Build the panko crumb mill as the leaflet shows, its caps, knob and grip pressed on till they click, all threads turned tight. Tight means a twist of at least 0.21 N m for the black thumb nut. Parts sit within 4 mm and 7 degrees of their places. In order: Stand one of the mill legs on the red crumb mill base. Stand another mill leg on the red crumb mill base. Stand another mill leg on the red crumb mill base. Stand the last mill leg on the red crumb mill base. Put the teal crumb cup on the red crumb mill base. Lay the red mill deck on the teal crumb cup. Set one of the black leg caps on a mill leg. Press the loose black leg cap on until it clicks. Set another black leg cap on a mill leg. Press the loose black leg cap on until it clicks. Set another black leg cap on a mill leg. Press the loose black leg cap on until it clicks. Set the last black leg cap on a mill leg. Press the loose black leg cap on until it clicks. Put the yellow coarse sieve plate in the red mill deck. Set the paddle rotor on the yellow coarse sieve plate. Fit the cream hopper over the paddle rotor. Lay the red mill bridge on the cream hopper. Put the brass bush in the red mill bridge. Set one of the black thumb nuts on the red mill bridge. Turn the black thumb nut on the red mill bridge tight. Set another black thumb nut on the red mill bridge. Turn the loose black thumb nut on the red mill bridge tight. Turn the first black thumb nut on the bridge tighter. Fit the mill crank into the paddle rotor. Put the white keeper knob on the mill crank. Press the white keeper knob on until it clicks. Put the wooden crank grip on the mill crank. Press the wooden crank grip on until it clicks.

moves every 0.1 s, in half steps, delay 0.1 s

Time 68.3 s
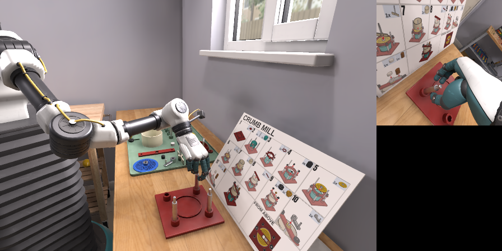C522 R511599390500600501561500421027t515525624i523568626m506568625r490540566l479539560e426553366

hold
R498472501
R500446504
R507424517500496500500
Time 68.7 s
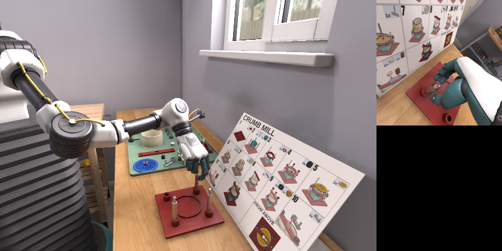C522 R512596390500600501561500421027t515525624i523568626m506568625r490540566l479539560e428550364

R515424537500492500500
R531444563500484500500
R539476583500478500500
R544492601500476500500
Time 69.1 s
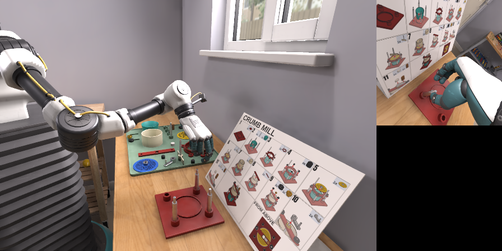C522 R516584399500600501567501426027t515526624i523568626m506568625r490540566l479539560e432555379

R545494607498474501500
R537494610497470499500
R526494613499468498500
R506494612499466498500
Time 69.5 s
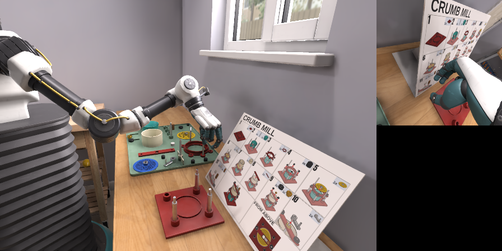C522 R525583421499600500580501440027t515526624i523568626m506568625r490540566l479539560e435560406

R485492610499464498500
R463492602501462497500
R446490594502462499500
R444492578500468500500
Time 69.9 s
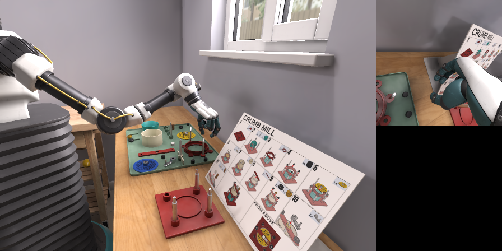C522 R521582443500600500593500463027t515526624i523568626m506568625r490540566l479539560e431564417

R452494561500474500500
R472496536500484500500
R488496514
hold
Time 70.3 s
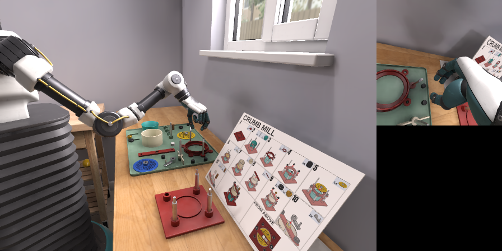C522 R513581454500600499598500478027t515526624i523568626m506568625r490540566l479539560e427567421

hold
B499500503
B497503513
B492506529
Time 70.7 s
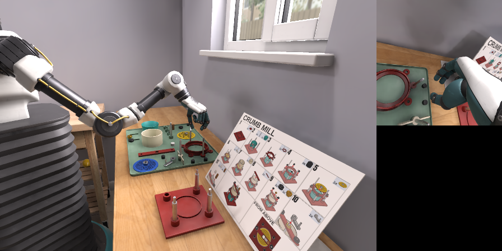C522 R513582455500600500598500479027t515526624i523568626m506568625r490540566l479539560e426567422

B488509545
B485511557
B483513564
B482513565
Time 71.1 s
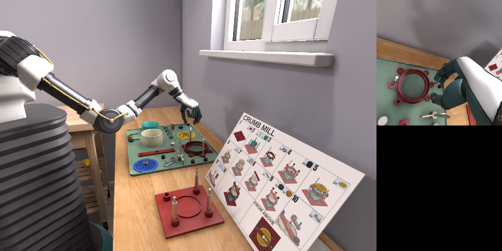C522 R501581480500600500600500493027t515526624i523568626m506568625r490540566l479539560e420567435

B483512562
B485510554
B489508541
B494505526
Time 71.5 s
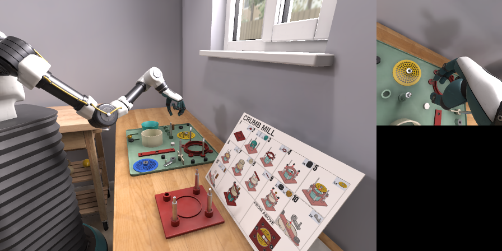C522 R482581506500600500599500511027t515526624i523568626m506568625r490540566l479539560e411567448

hold
hold
hold
hold
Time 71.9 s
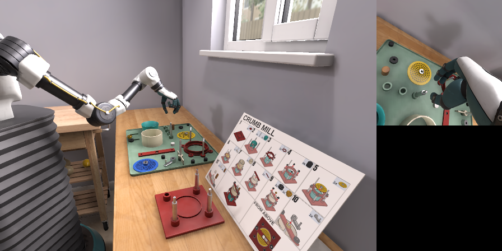C522 R479582510500600500599500514027t515526624i523568626m506568625r490540566l479539560e410567449

hold
hold
hold
hold
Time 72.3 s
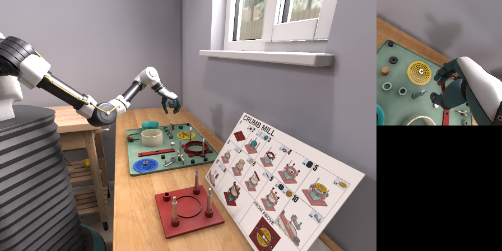C522 R479581510500600500599500514027t515526624i523568626m506568625r490540566l479539560e410567449

hold
hold
R497518497t500499500i500502499m500501500
R497544497
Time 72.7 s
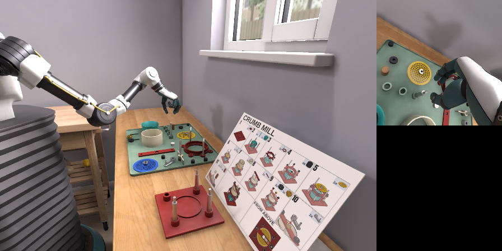C522 R479582510500600500599500514027t515526624i523568626m506568625r490540566l479539560e410567448

R494568496i500501500
R494572496502498499500
R496566495
R498550496
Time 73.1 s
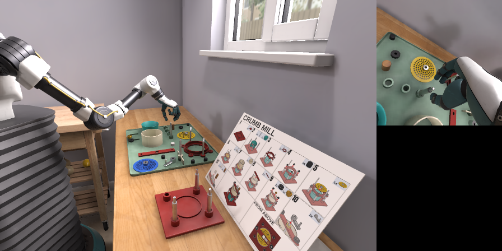C522 R479596510500600500599500515029t515525624i523569625m506569625r490540566l479539560e406571445

R497538499
R497526499
R497514499
hold
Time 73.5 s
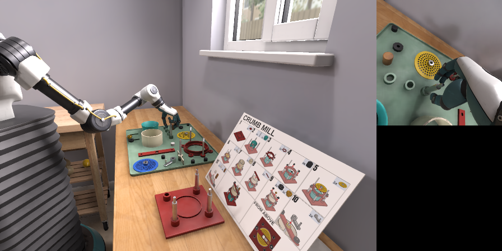C522 R479604510500600500599500515029t515525624i523569626m506569625r490540566l479539560e405573444

hold
hold
Rt500505500i500495500m500496500
R497494499
Rt500505500i500494500m500496500
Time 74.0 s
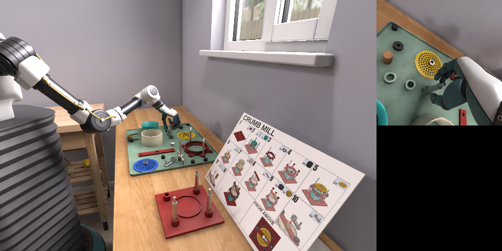C522 R479604510500600500599500515026t515527624i523567626m506567625r490540566l479539560e405573444

Rt500504500i500494500m500496500
Rt500504500i500494500m500496500
Rt500504500i500494500m500496500
Rt500504500i500494500m500496500
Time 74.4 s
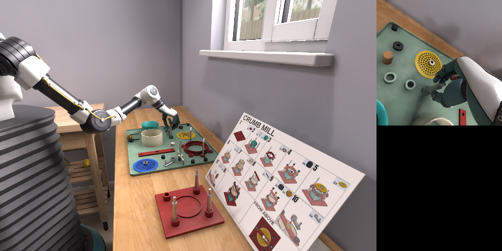C522 R479604510500600500599500515014t515532624i523560626m506562625r490540566l479539560e405573444

Rt500504500i500494500m500496500
Rt500502500i500497500m500496500
Rt500499500i500499499m500495500
Rt500502499i500498499m501500500
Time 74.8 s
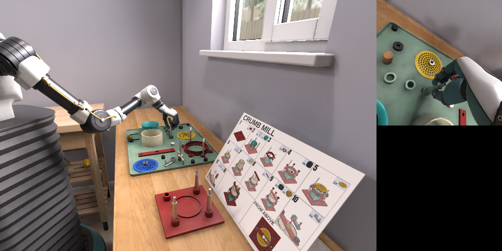C522 R479604510500600500599500515008t515534625i524555626m506558625r490540566l479539560e405573444

Rt501507498i499495498m500500499r500500499l500500499
Rt501509498i499495499r500500497l500500498
Rt501507498m500498499l500500497
R497484499r500500497
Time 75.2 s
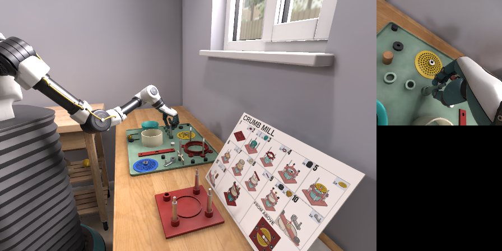C522 R479604510500600500599500515006t515535624i524554626m506559625r490540565l479539558e405573444

R497462499t501505499m500497499r500500497l501501498
R497436493r500500497l500501498
R495418478500498500500
R494420455500494500500t501507498r500501498l500501498
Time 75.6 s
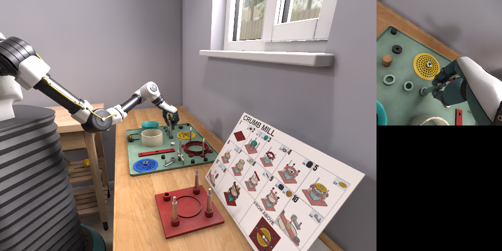C522 R479596509500600500599500515006t515535625i524554626m506558625r490540561l479540555e408571443

R494434429500490500500t501508498m500497499r500501498
R493452421498490501500l500501498
R493462431498492501500r499501498
R492474456500494500500i499495498m500496498
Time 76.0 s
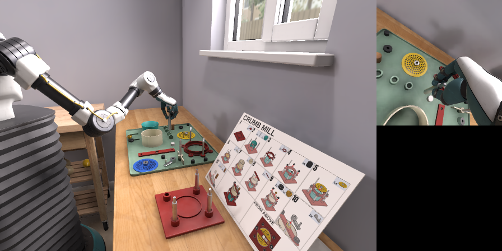C522 R478584495500600500598500521006t514535624i524554626m506559625r490541559l479541553e417569425

R494486481l500500499
hold
hold
hold
